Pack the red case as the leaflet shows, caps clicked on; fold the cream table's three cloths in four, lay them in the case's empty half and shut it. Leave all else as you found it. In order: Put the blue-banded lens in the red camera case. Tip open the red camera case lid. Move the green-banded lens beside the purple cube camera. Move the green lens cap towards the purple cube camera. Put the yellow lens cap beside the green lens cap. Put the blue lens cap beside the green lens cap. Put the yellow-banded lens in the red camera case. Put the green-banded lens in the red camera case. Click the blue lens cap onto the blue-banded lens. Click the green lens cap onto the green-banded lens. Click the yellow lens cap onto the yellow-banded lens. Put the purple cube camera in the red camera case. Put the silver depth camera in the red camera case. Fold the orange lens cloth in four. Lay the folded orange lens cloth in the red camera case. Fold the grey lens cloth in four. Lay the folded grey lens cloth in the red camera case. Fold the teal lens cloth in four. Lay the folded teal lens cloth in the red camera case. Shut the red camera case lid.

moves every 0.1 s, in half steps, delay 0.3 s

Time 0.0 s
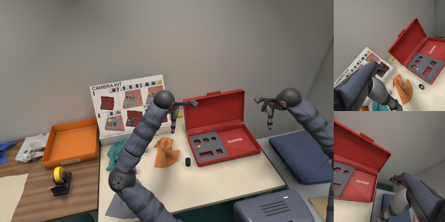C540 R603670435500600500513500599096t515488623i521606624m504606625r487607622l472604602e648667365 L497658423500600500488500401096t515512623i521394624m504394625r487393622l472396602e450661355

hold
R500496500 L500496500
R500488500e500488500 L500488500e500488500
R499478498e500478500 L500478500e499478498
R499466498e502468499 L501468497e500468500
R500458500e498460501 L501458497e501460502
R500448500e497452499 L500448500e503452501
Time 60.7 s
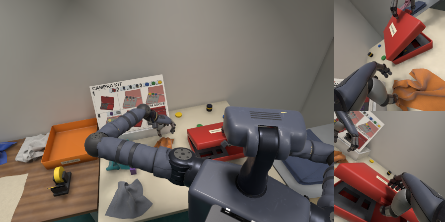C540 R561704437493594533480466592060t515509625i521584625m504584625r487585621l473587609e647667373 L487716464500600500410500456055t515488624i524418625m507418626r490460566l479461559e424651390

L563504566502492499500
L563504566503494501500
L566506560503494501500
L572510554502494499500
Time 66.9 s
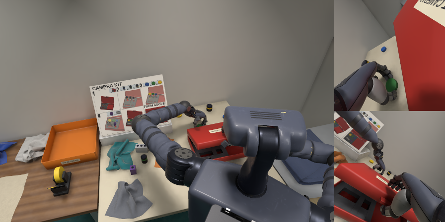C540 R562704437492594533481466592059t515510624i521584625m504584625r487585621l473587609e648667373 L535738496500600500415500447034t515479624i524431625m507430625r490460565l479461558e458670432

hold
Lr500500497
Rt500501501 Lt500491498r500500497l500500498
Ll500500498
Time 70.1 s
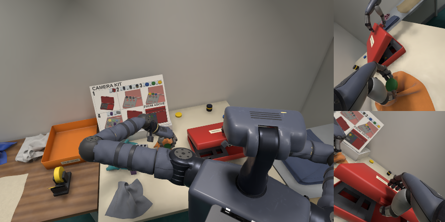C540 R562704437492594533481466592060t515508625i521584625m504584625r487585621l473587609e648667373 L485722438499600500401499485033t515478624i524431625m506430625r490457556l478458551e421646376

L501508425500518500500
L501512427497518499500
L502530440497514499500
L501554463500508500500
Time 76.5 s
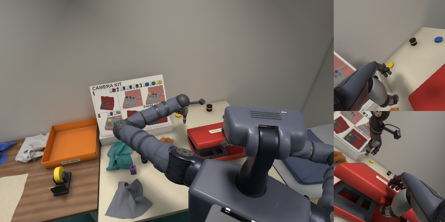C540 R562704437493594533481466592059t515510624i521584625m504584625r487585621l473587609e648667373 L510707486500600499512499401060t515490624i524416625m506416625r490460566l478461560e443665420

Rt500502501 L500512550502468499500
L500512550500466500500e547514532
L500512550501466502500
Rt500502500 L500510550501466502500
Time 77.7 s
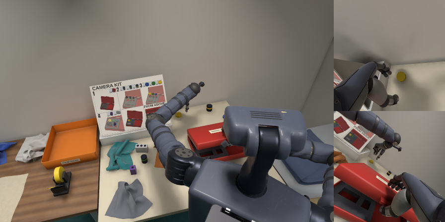C540 R562704437492594533481466592060t515509625i521584625m504584625r487585621l473587609e648667373 L507719519500600499576500436060t515490624i524416625m506416625r490460566l478461560e476676439

L484522517
hold
Rt500503499 L498500501501500502500
hold
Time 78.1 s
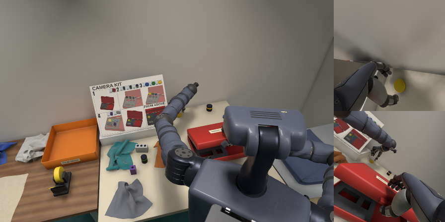C540 R562704437492594533481466592060t515509625i521584625m504584625r487585621l473587609e648667373 L501727526500600499584499445060t515490624i524416625m506416625r490460566l478461560e484677441

L500500500
L500504500
L501508502i500501500m500501500
L503510501
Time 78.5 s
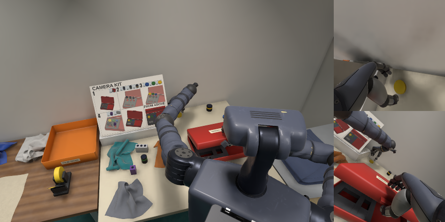C540 R562704437492594533481466592059t515510624i521584625m504584625r487585621l473587609e648667373 L501727526499600499584500445060t515490624i524416625m506416625r490460566l478461560e484677441

Rt499501501 L503510501
L503510501
L503510501
Rt500502500 L503512501
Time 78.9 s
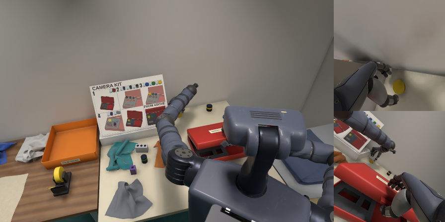C540 R562704437492594533481466592059t515510624i521584625m504584625r487585621l473587609e648667373 L501729527499600499584500445059t515490624i524417625m506416625r490460566l478461560e485678441

L501512502
L501512502
L500510500
L500510500
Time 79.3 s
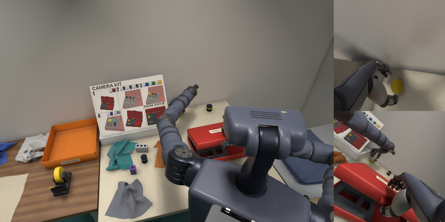C540 R562704437492594533481466592060t515509625i521584625m504584625r487585621l473587609e648667373 L502732527499600499584500445059t515490624i524417625m506416625r490460566l478461560e486679441

Rt500503500 L500510500
L500512500
L500512500
L500512500
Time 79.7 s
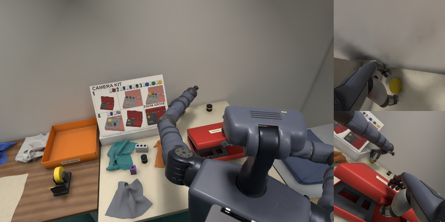C540 R561704437492594533481466592060t515509624i521584625m504584625r487585621l473587609e648667373 L502734527499600499584500445059t515490624i524417625m506416625r490460566l478461560e487680441

L500512500
L500512500
L500510500
L500508500
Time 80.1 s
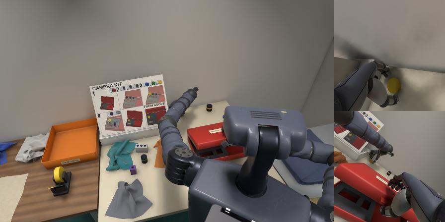C540 R561704437492594533481466592060t515509624i521584625m504584625r487585621l473587609e648667373 L502737527499600499584500445059t515490624i524417625m506416625r490460566l478461560e488681440

hold
hold
Lt500498500i500502500
Lt500494500i500506500m500505500
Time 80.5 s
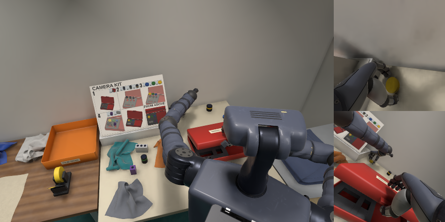C540 R562704437492594533481466592060t515509624i521584625m504584625r487585621l473587609e648667373 L502738527499600499584500445059t515490624i524417625m506416625r490460566l478461560e488682440

hold
Lt500495500i500505500m500505500
Rt501503500 Lt500496500i500505500m500505500
Lt500496500m500505500
Lt500496500i500504500m500504500
Lt500496500i500504500m500504500
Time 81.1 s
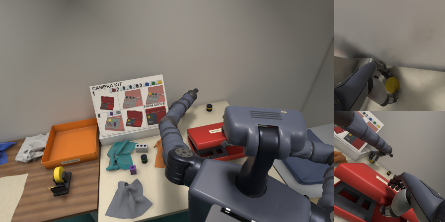C540 R562704437492594533481466592060t515509624i521584625m504584625r487585621l473587609e648667373 L502738527499600499584500445047t515484624i524423625m506422625r490460566l478461560e488682440

Lt500501500i500499500m500505500
Lt500499500i499500500m501500500
Rt500503500 Lt501493499i499502500m500501499r500500499l501499499
Lt501488499i499505500m500502499r500500497l501500497
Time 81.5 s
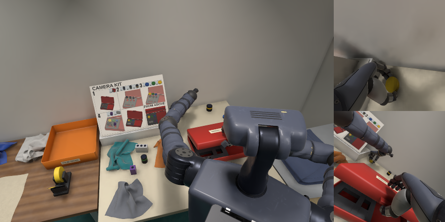C540 R562704437492594533481466592060t515509624i521584625m504584625r487585621l473587609e648667373 L502738527499600499584500445041t515482624i524426625m506426625r490460566l478461560e488682440

Lt501488498m500505498
Lt501488498i500507499m500506499r500500497l501500497
Lm500507499r500500497l501499497
hold
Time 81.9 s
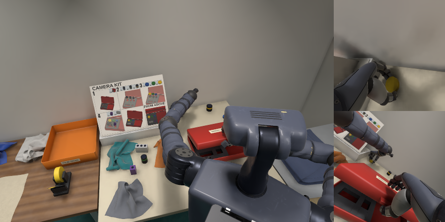C540 R562704437492594533481466592060t515509624i521584625m504584625r487585621l473587609e648667373 L502738527499600499584500445040t515481624i523426626m506426625r490460564l479461558e488682440

Lt500489498r500500497l500500498
Lr500499497l500500498
hold
Lm500506498r500499498l500499498
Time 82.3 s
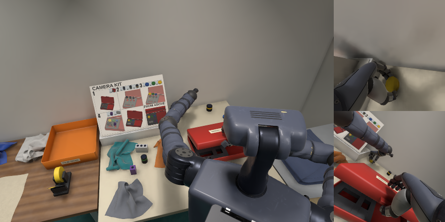C540 R562704437492594533481466592060t515509624i521584625m504584625r487585621l473587609e648667373 L502738527499600499584500445039t515481624i524426625m506427625r490460560l479460555e488682440

L503488496
L506466494t501488498r500499498e486484503
L512444489502502499500e474476503
L522430477500508500500l500499499
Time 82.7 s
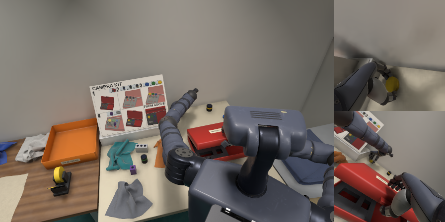C540 R562704437492594533481466592060t515509624i521584625m504584625r487585621l473587609e648667373 L502738527499600499584500445039t515481624i524427625m506427625r490459558l479460552e488681440

L527426465500516500500r499499499
Rt499502500 L531430456499522498500
L528442451497526499500
L520456448498530501500
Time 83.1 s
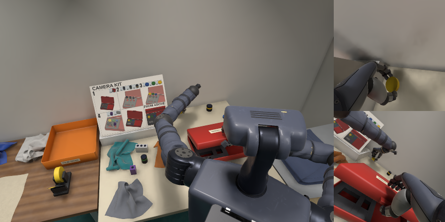C540 R562704437492594533481466592059t515509624i521584625m504584625r487585621l473587609e648667373 L505726523499600500581501442039t515481624i524427625m506427625r490458556l478459551e483678440

L511472449498532501500
L503484451499534498500
L501492452499534498500
L499492451497534499500
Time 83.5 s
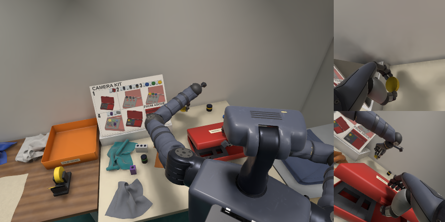C540 R562704437492594533481466592059t515509624i521584625m504584625r487585621l473587609e648667373 L511714512499600500566501425039t515481624i524427625m506427625r490458556l478458551e469675437

Rt500502499 L499492451497534499500
L499492451500532500500
L499494451500532500500
Rt500502500 L499494451497534499500
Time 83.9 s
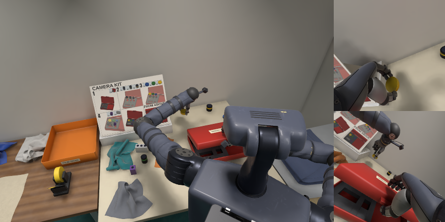C540 R561704437492594533481466592060t515509624i521584625m504584625r487585621l473587609e648667373 L510712501499600500545500410039t515481624i524427625m506427625r490458556l478458551e457673430

L499492451497534499500
L499492451500532500500
Rt500502501 L495494453500532500500
L491498453499534498500
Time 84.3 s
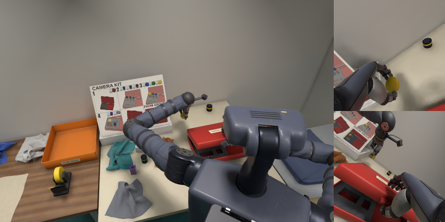C540 R561704437492594533481466592059t515510624i521584625m504584625r487585621l473587609e648667373 L510711492499600500524500403039t515481624i524427625m506427625r490458556l478458551e449670425

L483500455499534498500
L475504454497532499500
L472508456498532501500t502488499i499507499r500499500
Rt501502500 L470508457500534500500
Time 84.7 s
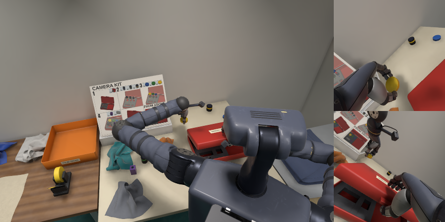C540 R562704437492594533481466592060t515509625i521584625m504584625r487585621l473587609e648667373 L509710481500600500499500400039t515481624i524427625m506427625r490458556l478458551e440663417

L468508458499534498500e464452438
L467508456499532498500e472458440
L470508457499532498500e479454443
L470510457500534500500e486450449
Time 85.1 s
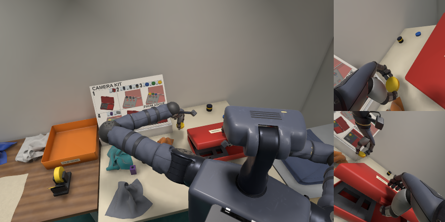C540 R562704437492594533481466592060t515509625i521584625m504584625r487585621l473587609e648667373 L502712471499600500472500404039t516481625i524427626m506427625r490457556l478458551e429650402

L470510457498534501500e486456449
L467508456497532499500
L467508456499532498500
L468508458500534500500
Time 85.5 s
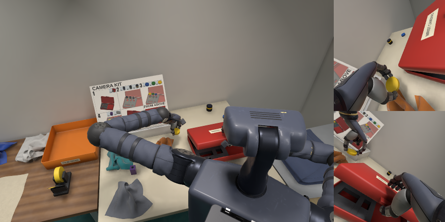C540 R562704437492594533481466592060t515509625i521584625m504584625r487585621l473587609e648667373 L495713461499600500449499414039t516481625i524427626m506427625r490457556l478458551e425641390

Rt500503499 L470508457500534500500
L469510455500534500500
L466510450500534500500
L465510444498534501500
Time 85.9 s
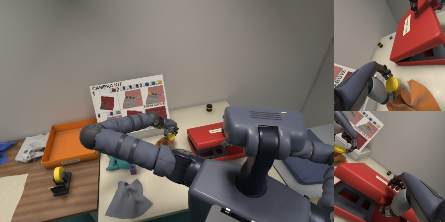C540 R562704437492594533481466592060t515509624i521584625m504584625r487585621l473587609e648667373 L488715452499600500430499429039t516481625i524427626m506427625r490457556l478458551e424634381

L464510438498534501500
L463512431500534500500
Rt500501501 L463512427500534500500
L462512425500534500500
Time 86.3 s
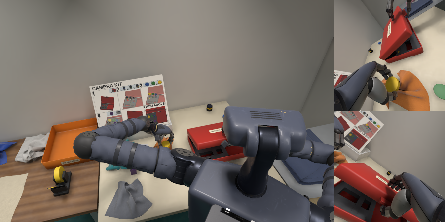C540 R561704437492594533481466592059t515510624i521584625m504584625r487585621l473587609e648667373 L481717440499600500414499448039t516481625i524427626m506427625r490457556l478458551e422635369

L462514425497534499500
Rt500502500 L463514427498534501500t500487497m500504499
L462514430498534501500
L463516431498534501500
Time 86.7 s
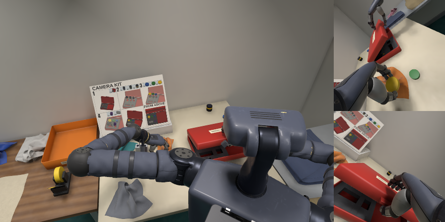C540 R561704437492594533481466592060t515509625i521584625m504584625r487585621l473587609e648667373 L473720424500600500404500471039t516481625i524427626m506427625r490457556l478458551e422639354

L471534445498526501500
L479560466498516501500
L489564483
L494550494
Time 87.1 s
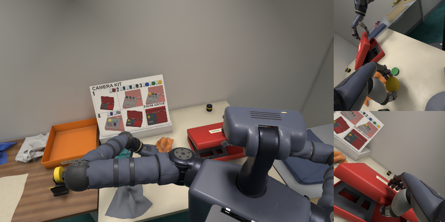C540 R562704437492594533481466592060t515509624i521584625m504584625r487585621l473587609e648667373 L466725410500600500400500493039t515481624i524427626m506427625r490457556l478458551e423641345

L497532499
Rt500503500 L500520500t502488498m500505499
L500512500
L500508500
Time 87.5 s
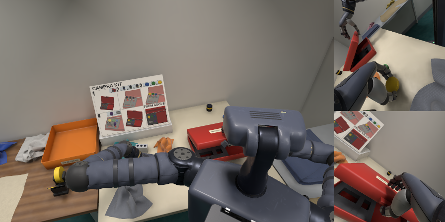C540 R561704437492594533481466592060t515509624i521584625m504584625r487585621l473587609e648667373 L464736408500600499400500496039t515481624i524427626m506427625r490457556l478458551e422644348

hold
L500502500
hold
hold
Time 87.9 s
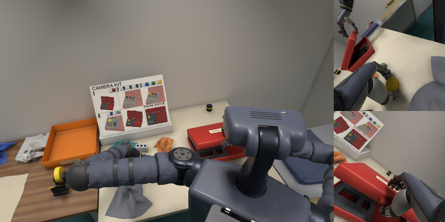C540 R561704437492594533481466592060t515509624i521584625m504584625r487585621l473587609e648667373 L464738408500600499400500496039t516481624i524427626m506427625r490457556l478458551e421645349

Lt501489498
Lt500495499i499503499m500502499
Rt500503500 Lt500501500i500499500m500499500
Lt500501500i500498500m500498500
Lt500502500i500497500m500497500
Lt500503500i500496500m500496500
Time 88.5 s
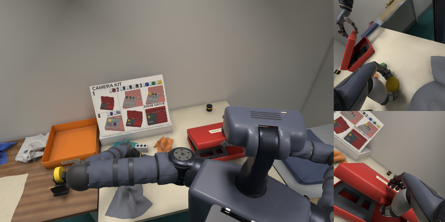C540 R562704437492594533481466592060t515509624i521584625m504584625r487585621l473587609e648667373 L464738408500600499400500496041t515482624i524426626m506426625r490457556l478458551e421645349

Lt500508500i500491500m500492500r500501502l500501501
Lt500506500i500493500r500502504l501503503
Lr500502507l501502505
Ll501501503
Ll500500502
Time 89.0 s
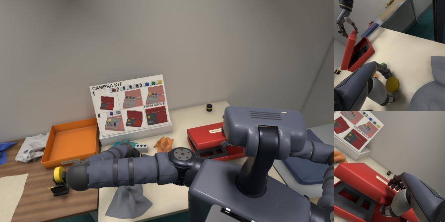C540 R562704437492594533481466592060t515509624i521584625m504584625r487585621l473587609e648667373 L464738408500600499400500496053t515487624i524419626m506420625r490458557l478459552e421645349

Lr500500502l500500502
Lr500500502
Lr500500502
Ll501500502
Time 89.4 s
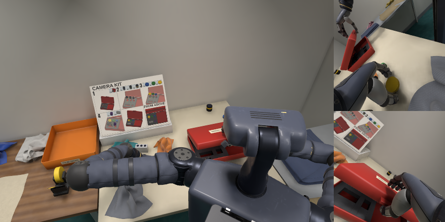C540 R562704437492594533481466592060t515509624i521584625m504584625r487585621l473587609e648667373 L464738408500600499400500496058t515490624i524417626m506417625r490459565l478461557e421645349

Lr500501501
L500484500
L501458502l500500501
L507436510500498500500
L515422524500494500500i500501500
L524432549500486500500
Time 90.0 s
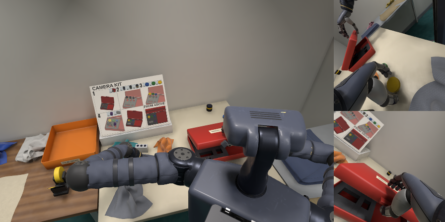C540 R561704437492594533481466592060t515509624i521584625m504584625r487585621l473587609e648667373 L464734408500600499400500496058t515490624i524416626m506417625r490460566l479461559e422643347

L534456572500480500500t500499500
L543472588500476500500
L545478592500474500500m500501500
L544476590502474499500
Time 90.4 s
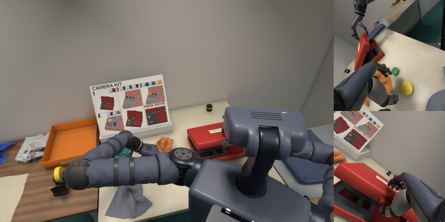C540 R562704437492594534481466592059t515510624i521584625m504584625r487585621l473587609e648667373 L469720417499600500401499487057t515490624i524417626m506417625r490460566l479461559e422640351

L545476587502474499500i500501500
L545478587502474499500
L546478589502474499500t500499500
L548480590502476499500
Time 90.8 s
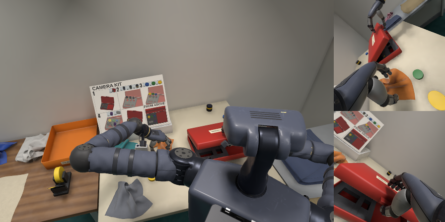C540 R562704437492594533481466592059t515509624i521584625m504584625r487585621l473587609e648667373 L479715437499600499405499468056t515489624i524417626m506418625r490460566l479461559e421640367

L553484585501478502500i500501500m500501500
Rt501502500 L554486584501480502500
L556488583502480499500
L559490584502480499500t500499500
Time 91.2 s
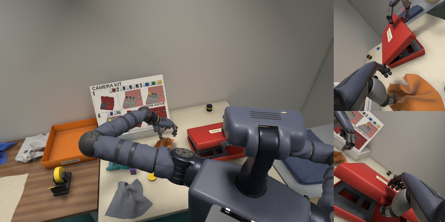C540 R561704437493594533481466592059t515509624i521584625m504584625r487585621l473587609e648667373 L489711456499600499412499452055t515488624i524418626m506418625r490460566l479461559e423642384

L558492582501480502500m500501500
L558490582503480501500t500496500i500502500m500502500
L558490582503480501500t499499500i500501500m500501500
L562492578501480502500
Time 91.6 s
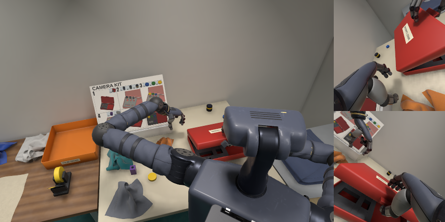C540 R562704437493594533481466592060t515509624i521584625m504584625r487585621l473587609e648667373 L500709472500600499419499441054t516488624i524419626m506419625r490460566l479461559e427649398

L569496574501480502500
L578502565503484501500e569536570
Rt500502500 L586504554503488501500
L590508545501488502500
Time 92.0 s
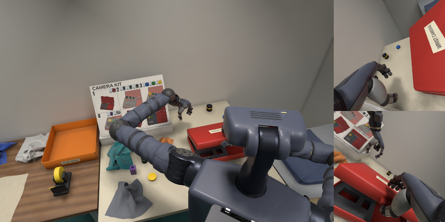C540 R562704437493594533481466592060t515509624i521584625m504584625r487585621l473587609e648667373 L515707491500600499430499428051t515486624i524420626m506420625r490460566l479461559e441663419

L592512539501490502500
L592514537503490501500
L592512537503490501500t500499500i500501500m500501500
L594514536503490501500
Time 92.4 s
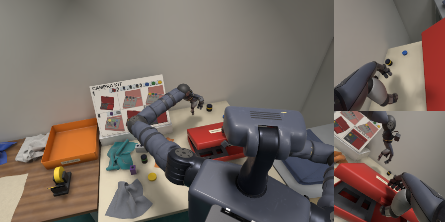C540 R562704437493594533481466592060t515509624i521584625m504584625r487585621l473587609e648667373 L534709502500600499437499422052t515487624i524420626m506420625r490460566l479461559e458670432

L594516536502490499500
L592526532500492500500e594506527
L589534530501494502500
L585546527
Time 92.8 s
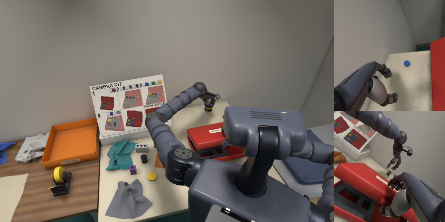C540 R562704437493594533481466592060t515509624i521584625m504584625r487585621l473587609e648667373 L555712509500600499443499418050t515486624i524421626m506421625r490460566l479461559e478673440

L580558523
L563554516
L542540511
L522522507
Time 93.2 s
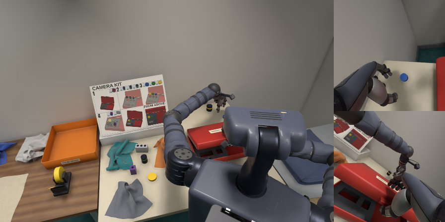C540 R562704437492594533481466592060t515509624i521584625m504584625r487585621l473587609e648667373 L573722515499600499446498416050t515486624i524421626m506421625r490460566l479461559e499676443

Rt499503500 L508510502
hold
L500500500
hold
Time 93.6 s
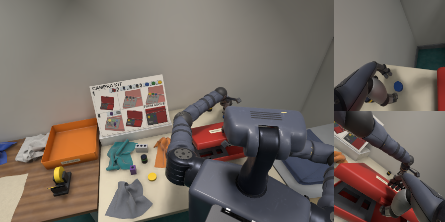C540 R562704437492594533481466592060t515509624i521584625m504584625r487585621l473587609e648667373 L579727517499600499445499416050t515486624i524421626m506421625r490460566l479461559e507677443

L500504500
L500510500
L500516500
Rt500502500 L499522498
L497526499
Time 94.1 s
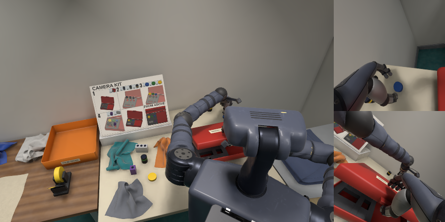C540 R562704437492594533481466592059t515509624i521584625m504584625r487585621l473587609e648667373 L579728517499600500445499416050t515486624i524421626m506421625r490460566l479461559e507678443

L498528501
L500526500
L502524499
L500522500
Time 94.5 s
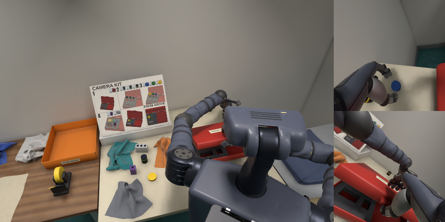C540 R562704437492594533481466592059t515509624i521584625m504584625r487585621l473587609e648667373 L579733517499600499445499416050t515486624i524421626m506421625r490460566l479461559e508680442

L500516500
L499508498
L500502500
hold
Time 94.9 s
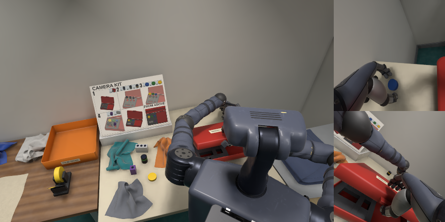C540 R562704437492594533481466592059t515509624i521584625m504584625r487585621l473587609e648667373 L579738517499600499445499416050t515486624i524421626m506421625r490460566l479461559e509682441

hold
Lt500495500i500505500m500505500
hold
Li500505500m500505500
Lt500496500i500506500m500505500
